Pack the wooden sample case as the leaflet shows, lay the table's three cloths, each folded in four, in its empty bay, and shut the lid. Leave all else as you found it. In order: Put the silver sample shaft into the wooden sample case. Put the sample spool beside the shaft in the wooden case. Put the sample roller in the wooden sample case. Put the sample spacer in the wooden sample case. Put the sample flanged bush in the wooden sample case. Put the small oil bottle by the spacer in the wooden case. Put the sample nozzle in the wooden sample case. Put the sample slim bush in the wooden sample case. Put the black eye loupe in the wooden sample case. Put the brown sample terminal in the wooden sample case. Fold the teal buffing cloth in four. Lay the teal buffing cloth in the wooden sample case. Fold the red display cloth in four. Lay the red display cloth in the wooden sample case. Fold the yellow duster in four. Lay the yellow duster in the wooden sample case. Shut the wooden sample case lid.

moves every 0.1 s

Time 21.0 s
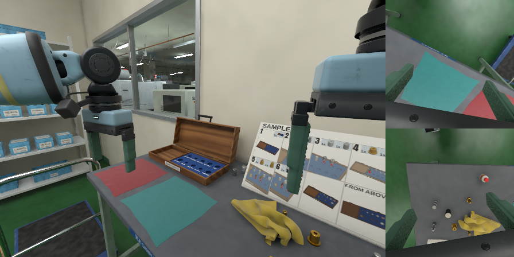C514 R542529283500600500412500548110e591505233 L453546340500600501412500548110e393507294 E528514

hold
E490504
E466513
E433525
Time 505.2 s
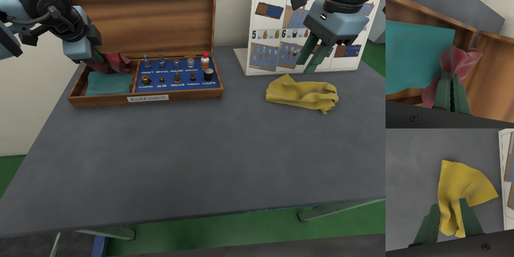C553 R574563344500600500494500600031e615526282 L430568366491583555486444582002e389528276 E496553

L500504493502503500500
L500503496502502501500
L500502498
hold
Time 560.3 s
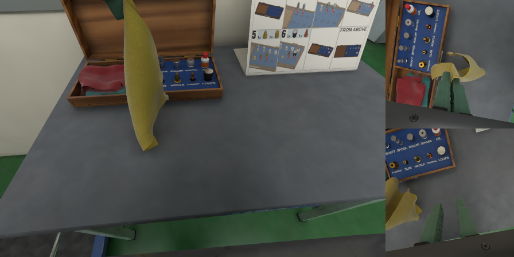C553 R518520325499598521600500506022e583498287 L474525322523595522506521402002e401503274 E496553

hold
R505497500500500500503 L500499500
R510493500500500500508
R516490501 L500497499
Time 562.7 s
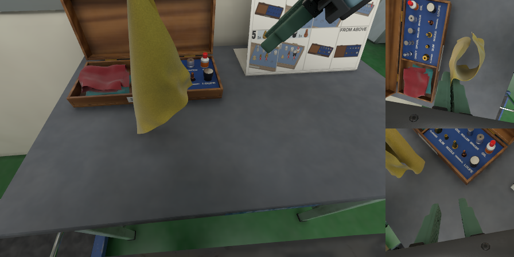C553 R535537323454586524542498591030e620526279 L478514320509597521506521402002e413494274 E496553

R488514499502487512500 L503495499500500503500
R489514498501487512500 L503495499500499503500
R489514498501487513500 L503495499500499502500
R489514498502487513500e507520495 L503495499500500502500
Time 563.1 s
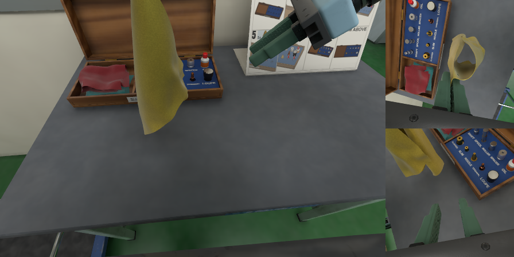C553 R529544322433573513522502598030e623536277 L480512320505598521506521402002e417492274 E496553

R489514498502487513500e505519496 L503495498500500503500
R490513498501487512500 L502496498500499503500
R491512498501488512500 L503496499500499502500
R492511498501489510500 L502496500500500502500
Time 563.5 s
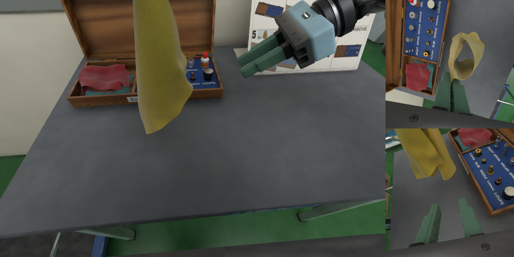C553 R525549322420560501503502600030e624544276 L481510319501598521506521402002e420490274 E496553

R493509498501491508500 L502497499500500502500
R495506499501494506500 L501498499
R497504499501496504500 L501499500
R498502500500498502500
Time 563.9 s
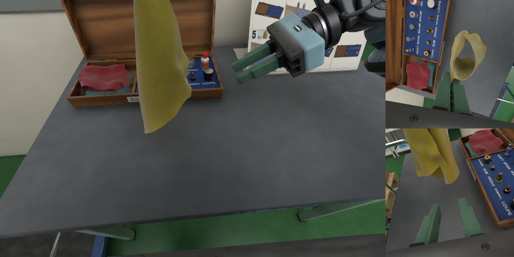C553 R523551321416553495494500600030e623549276 L481509319499598521505521402002e422489273 E496553

R499501500
hold
hold
hold
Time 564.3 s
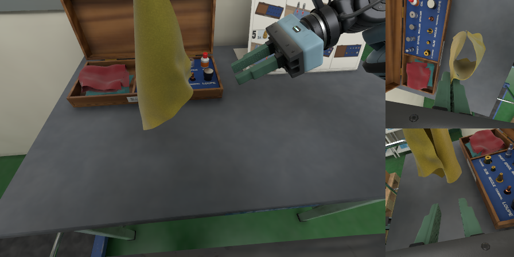C553 R523552321415553495494500600030e623549277 L481509319499598521505521402002e422489274 E496553

hold
hold
hold
hold
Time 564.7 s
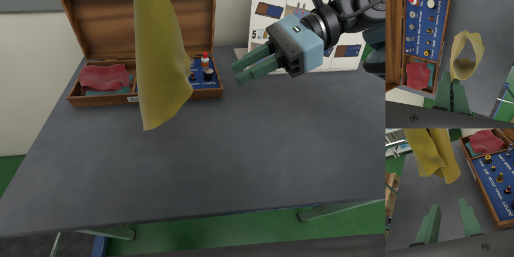C553 R523552321415553495494500600030e623549277 L481509319499598521505521402002e422489274 E496553

hold
hold
hold
hold
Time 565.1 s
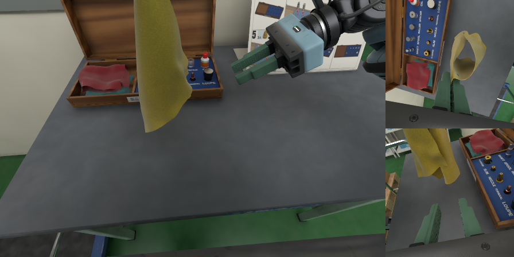C553 R523552321415553495494500600030e623549277 L481509319499598521505521402002e422489274 E496553

hold
hold
hold
hold
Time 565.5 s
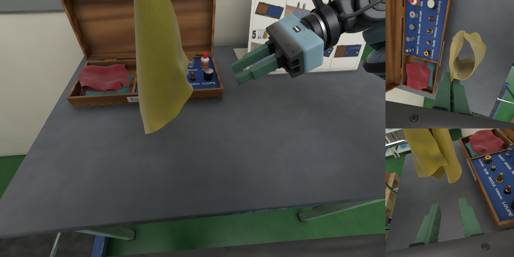C553 R523552321415553495494500600030e623549277 L481509319499598521505521402002e422489274 E496553

hold
hold
hold
hold
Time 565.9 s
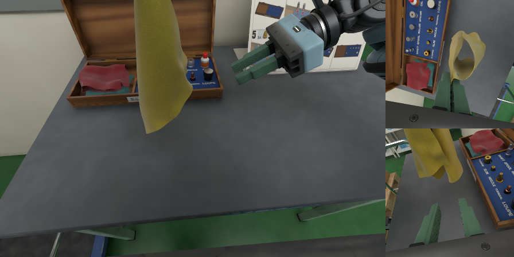C553 R523552321415553495494500600030e623549277 L481509319499598521505521402002e422489274 E496553

hold
hold
hold
hold
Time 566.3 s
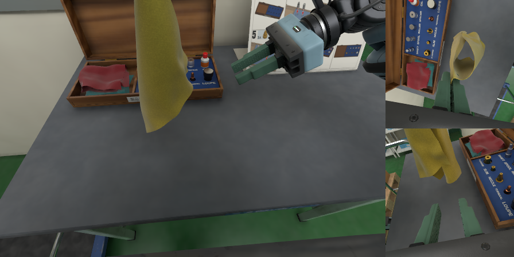C553 R523552321415553495494500600030e623549277 L481509319499598521505521402002e422489274 E496553

hold
hold
hold
hold
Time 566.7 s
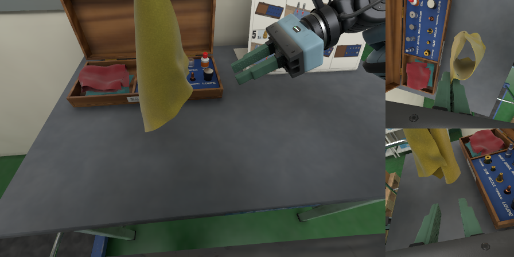C553 R523552321415553495494500600030e623549277 L481509319499598521505521402002e422489274 E496553

hold
hold
hold
hold
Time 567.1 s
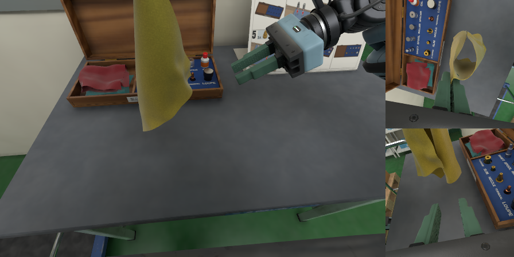C553 R523552321415553495494500600030e623549277 L481509319499598521505521402002e422489274 E496553

hold
R499498499500500501500
R498496498500500503500
R497494496500500505500
R495492494500500507503
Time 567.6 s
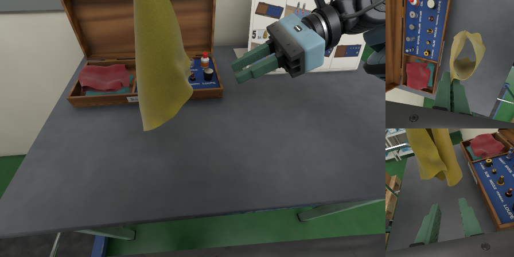C553 R522550320413550495494500600030e624550276 L481509319499598521505521402002e422489274 E496553

R493490492499500509500
R492488491499500510500
R492486491500500511500
R492486491500500511500
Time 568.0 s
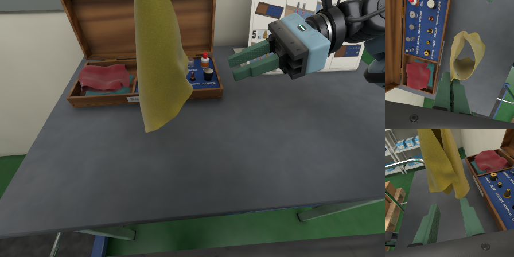C553 R519545317407537495494500600033e625553274 L481509319499598521505521402002e422489274 E496553

R493489492499500510500
R494491493499500508500
R496493495500500506500
R498495497500500504500
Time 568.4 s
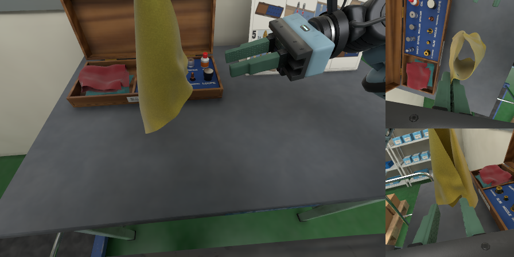C553 R516541314403526495494500600033e625556273 L481509319499598521505521402002e422489274 E496553

R499498498
hold
hold
hold
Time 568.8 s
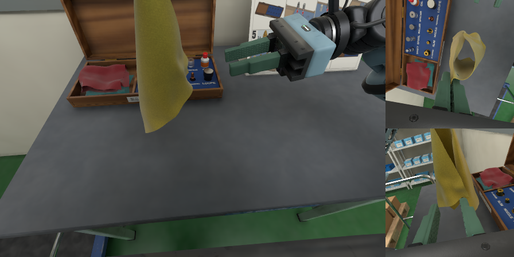C553 R516540313403524495494500600033e625556273 L481509319499598521505521402002e422489274 E496553

hold
hold
hold
hold
hold
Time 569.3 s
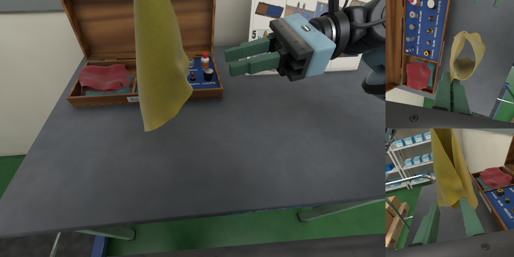C553 R516540313403524495494500600033e625556273 L481509319499598521505521402002e422489274 E496553

hold
hold
hold
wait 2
L500499500500501500500
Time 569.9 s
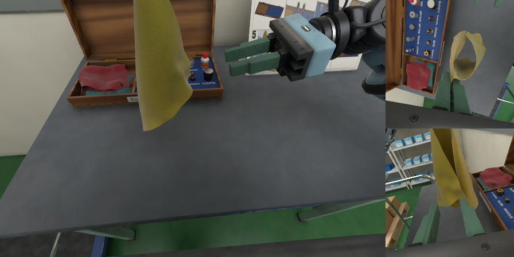C553 R516540313403524495494500600033e625556273 L481509319499598521505521402002e422489274 E496553

R499500500 L500499500500502500500
L501500501500504500500
L501500502500506500500
R499501500500500501500 L502500502500508500500
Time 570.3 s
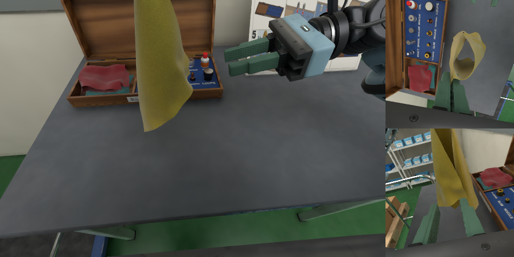C553 R516540313403524495494500600033e625556273 L482509319501598520500520402002e422490274 E496553

R499501499 L502499502500510500500
R499500499 L502499502500511500500
R499500499 L502499502500510500500
R498501499500500501500 L502499502500510500500
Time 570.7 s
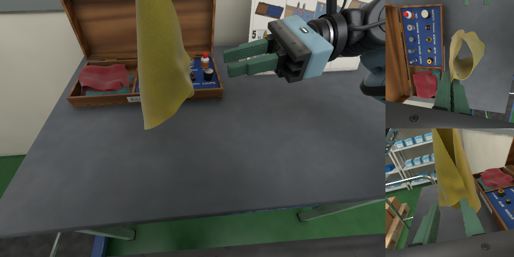C553 R515541313403523494494500600033e625557273 L483509320504598520484520403002e422491275 E496553

L502499502500511500500
R499500500 L502500502500511500500
R498500500 L502500502500511500500
R498501499500500501500 L503500502500511500500
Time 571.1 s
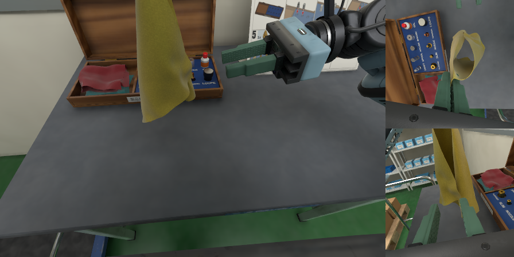C553 R514541313403522494494500600033e625557273 L484509321507598519468520407002e422492276 E496553

L503499502500511500500e501499500
R499501499 L502499502500511500500
L502499501500511500500
R498501499 L502500502500511500500
